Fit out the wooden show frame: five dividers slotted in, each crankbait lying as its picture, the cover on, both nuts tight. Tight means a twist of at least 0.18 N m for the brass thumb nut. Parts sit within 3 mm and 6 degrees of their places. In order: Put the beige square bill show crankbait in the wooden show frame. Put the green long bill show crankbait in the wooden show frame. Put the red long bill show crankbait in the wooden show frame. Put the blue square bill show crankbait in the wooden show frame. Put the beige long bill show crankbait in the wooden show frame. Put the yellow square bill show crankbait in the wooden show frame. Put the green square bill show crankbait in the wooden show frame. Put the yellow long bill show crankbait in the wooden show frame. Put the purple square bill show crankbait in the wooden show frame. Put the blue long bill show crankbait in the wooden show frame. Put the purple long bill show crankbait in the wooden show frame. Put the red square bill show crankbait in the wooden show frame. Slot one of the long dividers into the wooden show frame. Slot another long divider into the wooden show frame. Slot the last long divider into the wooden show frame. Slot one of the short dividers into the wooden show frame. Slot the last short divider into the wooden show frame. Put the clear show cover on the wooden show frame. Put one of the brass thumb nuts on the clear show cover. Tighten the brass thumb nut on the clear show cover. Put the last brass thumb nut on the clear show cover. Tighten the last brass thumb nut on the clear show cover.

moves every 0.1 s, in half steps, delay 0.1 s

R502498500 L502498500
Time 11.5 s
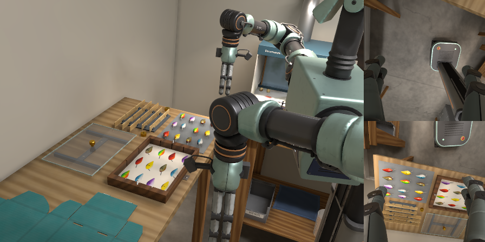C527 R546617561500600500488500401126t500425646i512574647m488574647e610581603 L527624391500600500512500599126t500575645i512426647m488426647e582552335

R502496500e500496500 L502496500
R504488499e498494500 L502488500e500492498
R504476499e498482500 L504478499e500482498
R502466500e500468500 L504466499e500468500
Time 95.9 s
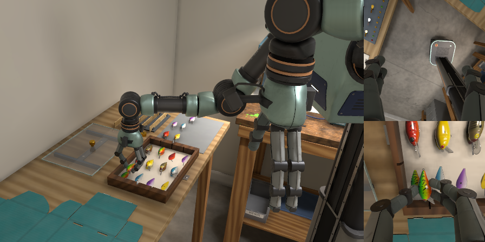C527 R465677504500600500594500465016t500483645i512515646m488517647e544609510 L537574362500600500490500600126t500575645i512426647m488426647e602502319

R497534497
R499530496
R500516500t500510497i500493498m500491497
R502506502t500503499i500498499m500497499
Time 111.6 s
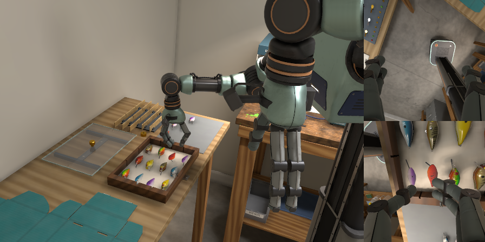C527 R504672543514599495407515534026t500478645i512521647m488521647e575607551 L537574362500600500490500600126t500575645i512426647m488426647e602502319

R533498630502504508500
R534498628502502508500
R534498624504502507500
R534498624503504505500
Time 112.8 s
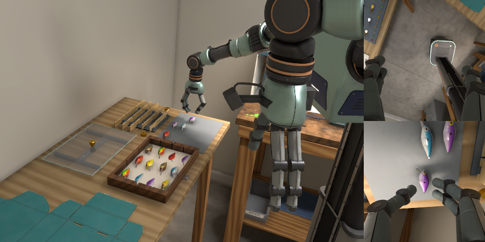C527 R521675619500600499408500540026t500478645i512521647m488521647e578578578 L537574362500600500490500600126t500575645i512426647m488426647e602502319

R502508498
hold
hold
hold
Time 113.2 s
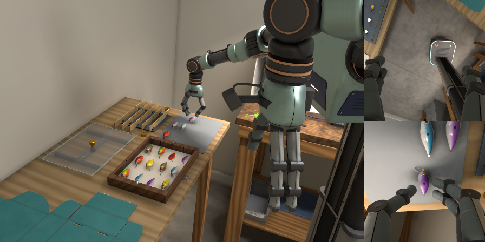C527 R521678619500600499408500540026t500478645i512521647m488521647e576581576 L536574362500600500490500600126t500575645i512426647m488426647e602502319

hold
hold
R501496496
hold
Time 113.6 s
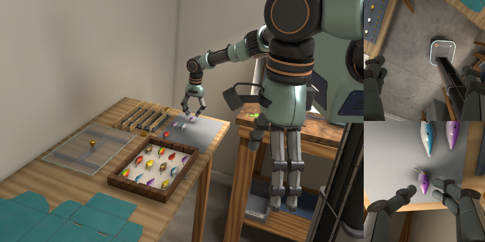C527 R522678619500600500408500540026t500478645i512521647m488521647e576581576 L537574362500600500490500600126t500575645i512426647m488426647e602502319

hold
R502498500
hold
R502508500500500502500
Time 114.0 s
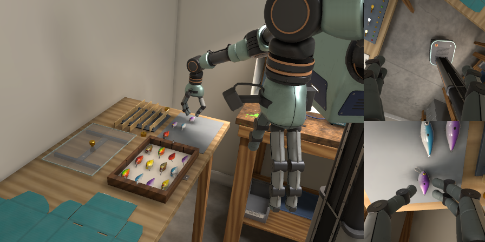C527 R521678619500600500408500540026t500478645i512521647m488521647e577581577 L537574362500600500490500600126t500575645i512426647m488426647e602502319

R503524497500496502500
R505530497
R503524497
R502514500
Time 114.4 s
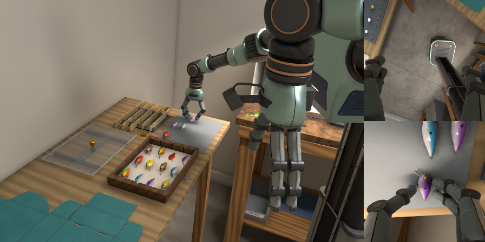C527 R522683619500600500408500539026t500478645i512521647m488521647e575584574 L537574362500600500490500600126t500575645i512426647m488426647e602502319

hold
hold
hold
Rt500505500i500495500m500494500
hold
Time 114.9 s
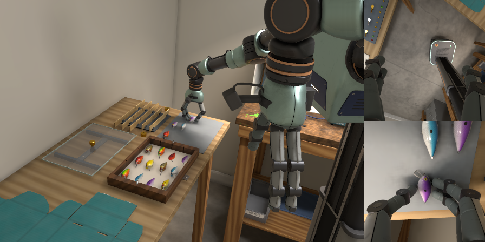C527 R522685619500600500408500539026t500478645i512521647m488521647e573586573 L537574362500600500490500600126t500575645i512426647m488426647e602502319

Ri500495500m500494500
Rt500505500i500495500m500494500
Rt500502499i500498499m500497499
Rt500507497i500495498m500494497
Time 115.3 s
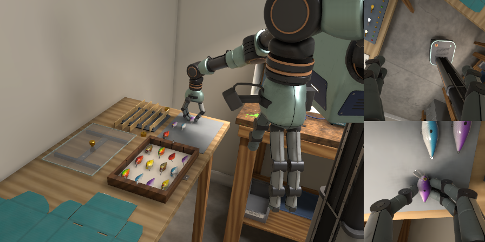C527 R522685619500600500408500539018t500482646i512517647m488516647e573586573 L537574362500600500490500600126t500575645i512426647m488426647e602502319

Rt500512495i500492497m500491496
Rt500514495i500491497m500490496
Rt500513495i500491497
hold
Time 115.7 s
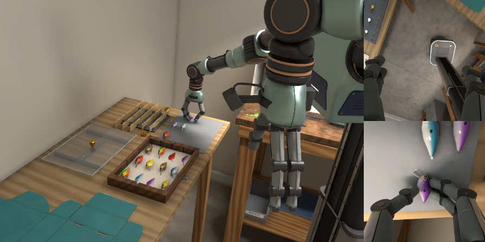C527 R522685619500600500408500539015t500483645i512516646m488515647e573586573 L537574362500600500490500600126t500575645i512426647m488426647e602502319

hold
R502474500
R501450496
R494438473
R483442442500498500500
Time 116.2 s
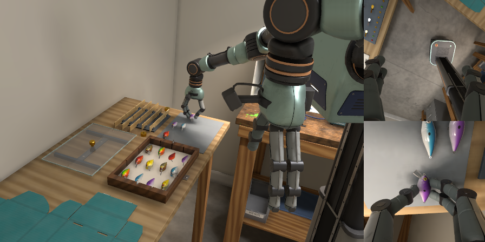C527 R522679619500600500408500539015t500483645i512516646m488515647e577582576 L536574362500600500490500600126t500575645i512426647m488426647e602502319

R471462404
R462486375498498500500
R458498364498496500500
R456498364
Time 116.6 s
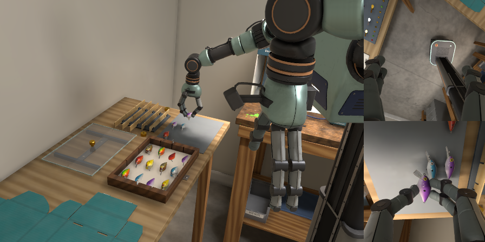C527 R516672600500600500407500537015t500483645i512516646m488515647e583573581 L537574362500600500490500600126t500575645i512426647m488426647e602502319

R456498366500498500500
R458498368500498500500
R456498366498496500500
R456498364
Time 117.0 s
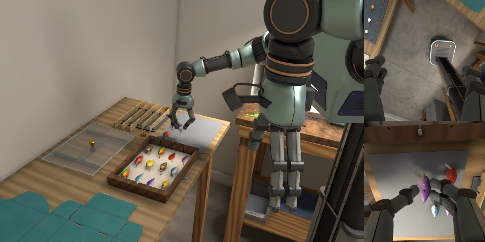C527 R507672571500600501406500535015t500483645i512516646m488515647e583588572 L537574362500600500490500600126t500575645i512426647m488426647e602502319

R457498368500498500500
R458498366500496500500
R458498364
R458500366
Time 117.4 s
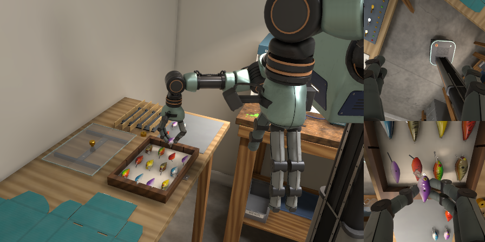C527 R498672542500600500406500533015t500483645i512516646m488515647e577608550 L537574362500600500490500600126t500575645i512426647m488426647e602502319

R458500368500498500500
R459500370500496502500
R461500378500496502500
R466506391
